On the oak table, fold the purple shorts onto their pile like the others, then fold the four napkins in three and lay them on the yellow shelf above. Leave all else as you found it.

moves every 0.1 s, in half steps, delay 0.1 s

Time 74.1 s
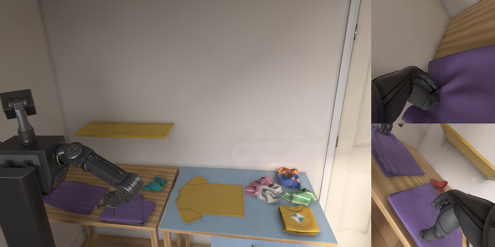C521 R387754573498598518491482598057t513504604i518574606m504574605r489575602l477576591e432668502 L246773659500600501564501423004t514463599i518450603m503444603r490444602l477443592e249715567

L498504498i499515495m500507499r500505500l500505500
Lt503482490i500517494m500506499r500505500l500505500
Lt503481489i500519493m501507498r500505500l500504500
Lt503480488i499519492r500505500l500504500
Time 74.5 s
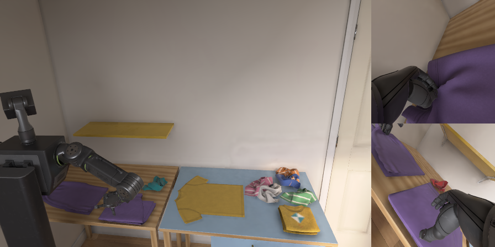C521 R387754573498598518491482598057t513504604i518574606m504574605r489575602l477576591e432668502 L246773659500600501564501423000t514460599i517449604m503452603r490449602l477448592e249715567

Lt503479487i497519492m501508497r500505500l500504500
L500506498
Lm500508497
L498506498t506479487i498519492m500508497r500502500l501502500
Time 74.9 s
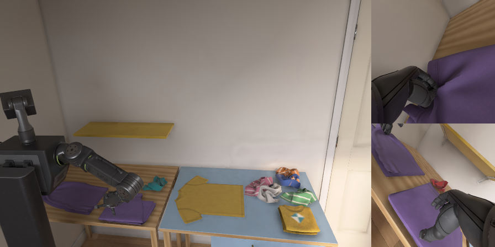C521 R387754573498598518491482598057t513504604i518574606m504574605r489575602l477576591e432668502 L246773659500600501564501423000t511458599i518453604m504454603r490455602l476454592e249715567

Li499519491r500502500
Li499520491m500508497r500503500l500502500
Lt506477486m500509496l500502500
hold
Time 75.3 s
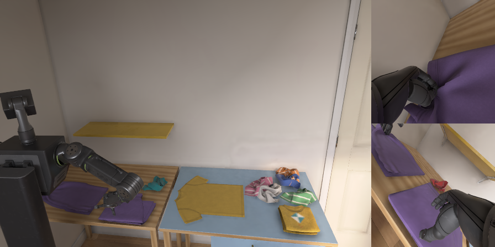C521 R387754573498598518491482598057t513504604i518574606m504574605r489575602l477576591e432668502 L246773659500600501564501423000t512459599i519454605m504454604r489456603l477455592e249715567

Lt506476485i499520490m501509496r500502499
Li499521490l500501500
Lt507476484r500502500l500501500
Li498521490m502510496r500502500l500501500
Li498521489l500501500
Lt506475483l500501500
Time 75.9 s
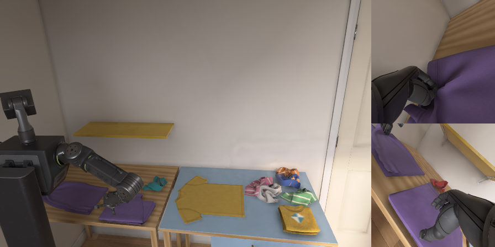C521 R387754573498598518491482598057t513504604i518574606m504574605r489575602l477576591e432668502 L246773659500600501564501423000t511459600i518454605m502455604r489459603l477458592e249715567

Lt506474483i497521489m501510495
hold
Lr500501500
L500504498
L502494498
L504480496502502502500
L509462495504502504500
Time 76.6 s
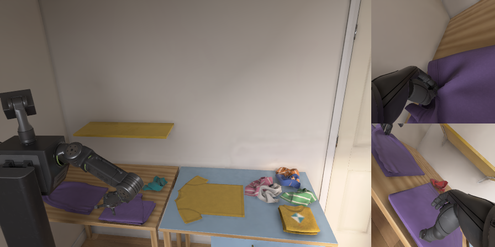C521 R387754573498598518491482598057t513504604i518574606m504574605r489575602l477576591e432668502 L246773659500600501564501423000t512458601i519455605m505455605r489461603l477459592e249715567

L513448493505504507500m499511494
L517442492507504507500
L521442490509506507500
L525442490509508507500
